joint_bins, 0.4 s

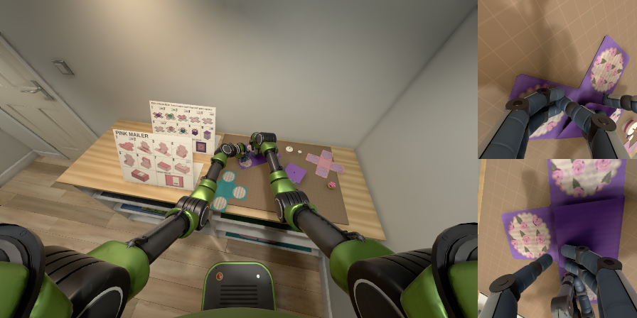R joints -8 35 60 14 -44 162, 771 -96 50, 19 7 -98, -91 -35 -21, 13, tips 0 -15 146, 12 14 147, -12 16 147. L joints -14 32 54 55 -39 116, 737 -44 23, 28 -33 -90, 59 -69 43, 0, tips 0 6 145, 12 0 144, -12 0 144. Torso joints 628. Base. Head 0 52. Camera 106 0 807, 62 0 -78, 0 -100 0

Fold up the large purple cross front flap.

131 103 186 128 108 133 25 128 128 128 128 128 128 128 128 128 128 127 130 127 128 129 0 128 128 128 128 128 128 128 128 128 128 128 128 128 128 128
